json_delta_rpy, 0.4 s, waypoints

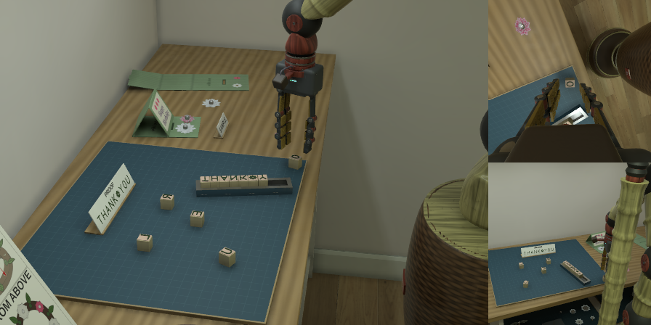R 458 -137 74, 1 0 -100, -93 36 -1, 44. Base. Camera 331 1352 811, 14 -87 -47, -99 -16 1

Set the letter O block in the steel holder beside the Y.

{"arm": {"position": {"x": -1.4, "y": 1.0, "z": -30.9}, "grip": 0.28}}
